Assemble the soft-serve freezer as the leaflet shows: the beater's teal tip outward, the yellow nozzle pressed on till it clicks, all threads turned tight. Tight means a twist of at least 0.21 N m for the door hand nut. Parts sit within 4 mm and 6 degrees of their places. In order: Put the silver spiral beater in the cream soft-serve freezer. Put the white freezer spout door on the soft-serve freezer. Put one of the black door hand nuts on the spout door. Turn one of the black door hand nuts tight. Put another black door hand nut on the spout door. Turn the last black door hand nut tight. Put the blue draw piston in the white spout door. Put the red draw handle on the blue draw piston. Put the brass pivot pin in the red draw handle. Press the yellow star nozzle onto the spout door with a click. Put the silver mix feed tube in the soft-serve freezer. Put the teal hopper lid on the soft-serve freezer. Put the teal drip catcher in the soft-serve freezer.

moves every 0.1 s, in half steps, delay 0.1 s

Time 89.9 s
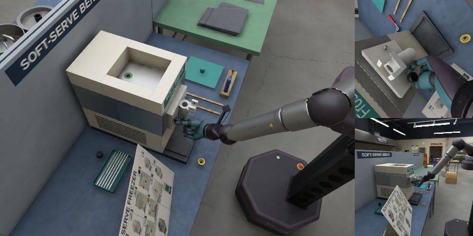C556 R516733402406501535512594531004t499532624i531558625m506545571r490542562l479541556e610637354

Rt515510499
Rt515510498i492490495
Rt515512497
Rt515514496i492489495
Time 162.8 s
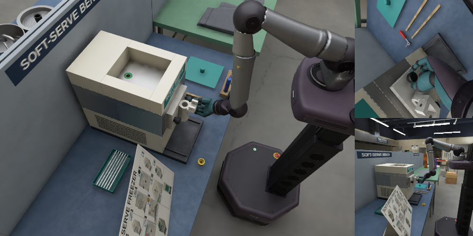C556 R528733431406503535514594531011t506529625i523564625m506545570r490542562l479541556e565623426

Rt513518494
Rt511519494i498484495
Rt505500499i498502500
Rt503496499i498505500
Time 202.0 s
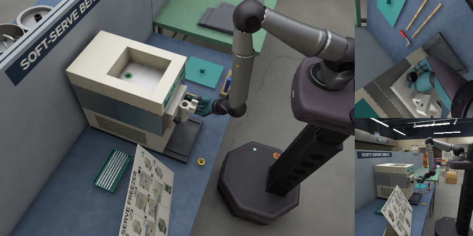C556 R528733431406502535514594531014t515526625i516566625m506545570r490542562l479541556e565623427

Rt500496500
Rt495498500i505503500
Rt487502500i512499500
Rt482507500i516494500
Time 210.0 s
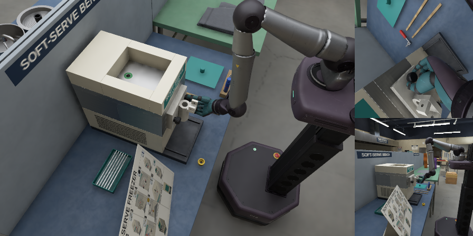C556 R528733432406503535514594531019t517523624i515570625m506545570r490542562l479541556e565623427

Rt484504500i514496500
Rt482508500i516492500
Rt489509500i511491500
Rt500512499i502490498
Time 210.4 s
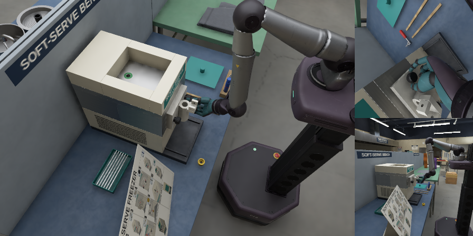C556 R528733432406503535514594531013t499527625i531566626m506545570r490542562l479541556e565623427

Rt510515499i494486496
Rt513516498i491484495
Rt514511499i492488496
Rt514511499
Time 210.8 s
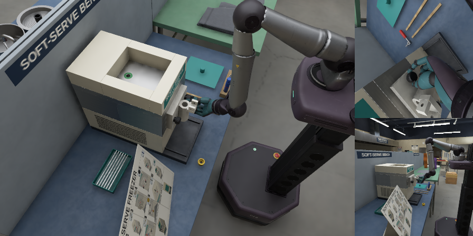C556 R527733431406503535514594531004t500533625i531560625m506545570r490542562l479541556e565623427

Rt515511498i492488495
Rt515512496i492488494
Rt516513495i492487494
Rt516515495i493487494
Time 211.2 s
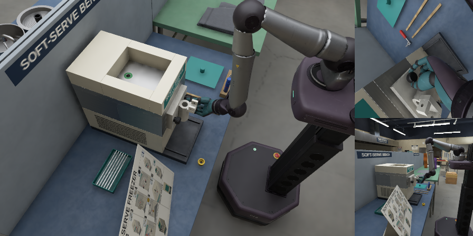C556 R527733432406503535514594531009t503530624i525563625m506545570r490542562l479541556e565623427

Rt515516495i494486495
Rt514518495i495485495
hold
Rt508499500i496503500
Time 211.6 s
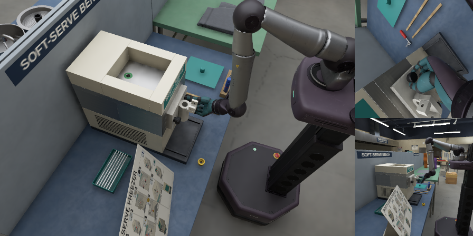C556 R527733432406503535514594532013t509527624i517565625m506545570r490542562l479541556e565623427

Rt507496500i498506500
Rt505496500
R502500501499500502500t496498500i504503500
Rt488501500i512499500
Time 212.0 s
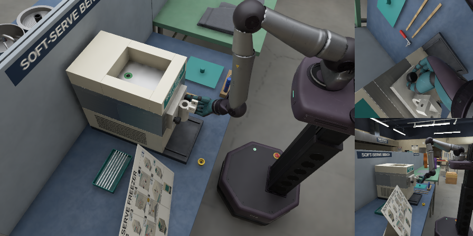C556 R528733432406503535514594531019t516523624i515571625m506545570r490542562l479541556e565623427

Rt482506500i516494500
Rt485508500i514492500
Rt494510499i505490499
Rt506514499i496487497
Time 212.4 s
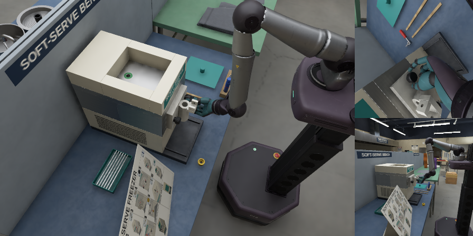C556 R527733432406502535514594531011t497528625i532565625m506545570r490542562l479541556e565623427

Rt513517498i492484495
Rt515511499i493488496
Ri493489496
R503498504t514510498i492489496
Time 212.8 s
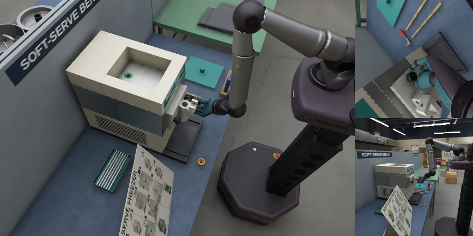C556 R527733431406502535514594531004t501533625i530560625m506545570r490542562l479541556e565623427

Rt515511497i492488495
Rt516512497i492488495
Rt517513496i492488495
Rt518514496i493488495
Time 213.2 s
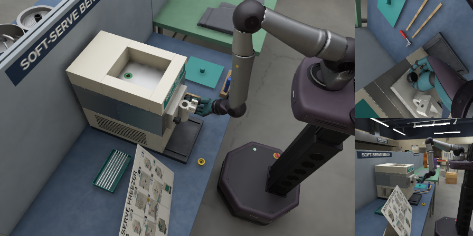C556 R527733432406502535514594532007t501531624i525562625m506545570r490542562l479541556e565623427

Rt518515495i494487495
Rt519516495
Rt514515497i497487496
Rt514507499i498494498
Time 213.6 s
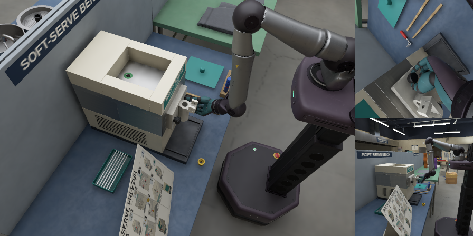C556 R527733432406502535514594532011t503528623i518564625m506545570r490542562l479541556e565623427

Rt515498501i497504500
Rt515494501i497507500
Rt509495501
Rt502498500
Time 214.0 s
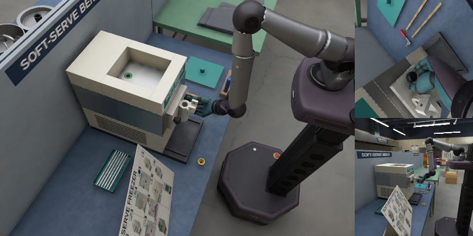C556 R527733431406502535514594532018t516524624i515569625m506545570r490542562l479541556e565623427

Ri500501500
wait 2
Rm500499503r500499503l500500502
Rt499499500m500499504r500498504
Rt499503500i500497500m500499504r500499503l500498503
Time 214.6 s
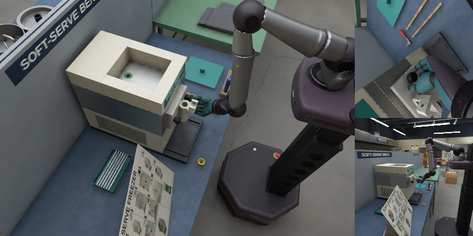C556 R527733432406502535514594531020t516523624i515571625m506544570r490541563l479541556e565623427

Rt499504500i500496500
Ri500496500
Rt500499500i500496500
Ri500496500
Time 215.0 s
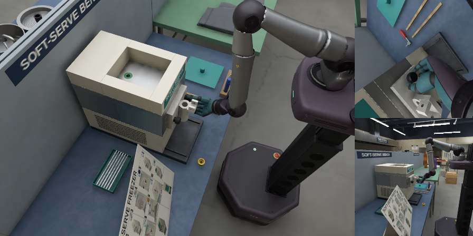C556 R527733432406502535514594531016t515524624i515568625m507543574r490540566l478539559e565623427

Rt500503500i500497500
Rt501517496i502485495m500500498r500500498l501501498
Rt503528491i505474490m500500497r500500497
Rt503530489i505472488m500500497l501501497
Rt503532488i505470487m500500497r500500497
Rt502533487i503467485m500500497r500500497l501500498
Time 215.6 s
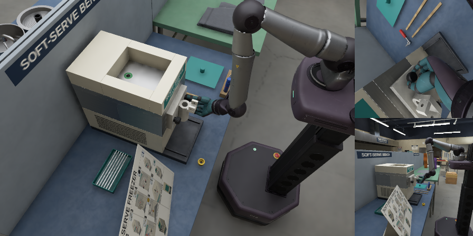C556 R527733431406502534514594531013t517527624i518566625m507543571r490540563l479540557e565623427

R504498504500500500500m500500497l500500498
Rm500500497r500500497l500500498
R504498500497500501500m500500497l500500498
R504498500489500504500
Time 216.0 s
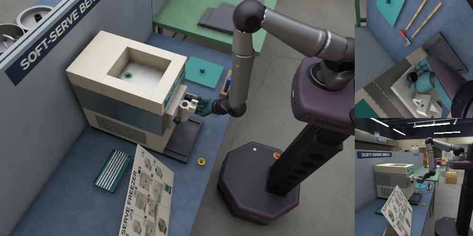C556 R527733432406502535514594531012t516527624i515565625m507543568r490540560l479540555e565623427

R504498500483500507500m500500497r500501498l500501498
R504498502478500507500
R504498500478500509500
R503498499478500509500m500501499r500501498l500501499
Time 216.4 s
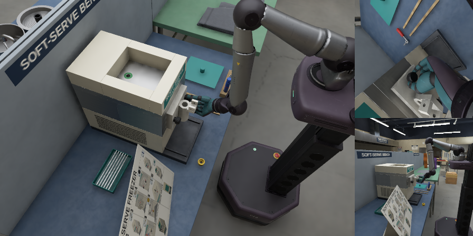C556 R527733432406502535511597524012t514527624i515565625m507543564r490541558l478541552e566622430

R503500499478500509500
R503500499478500509500
R503498499476500508500t509533487m500501499r500502499l500500499
R504498497476500508500
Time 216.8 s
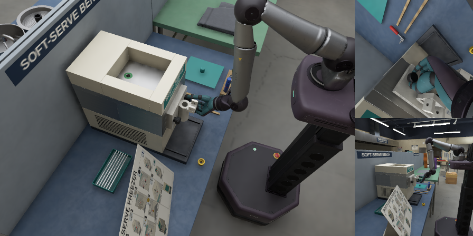C556 R527733432406502535506599511012t511527624i515565625m507544563r490542556l478542551e567622435

R504498497478500509500
R504498497483500507500
R504498497488500505500t512533486i505469486
R504498497489500504500
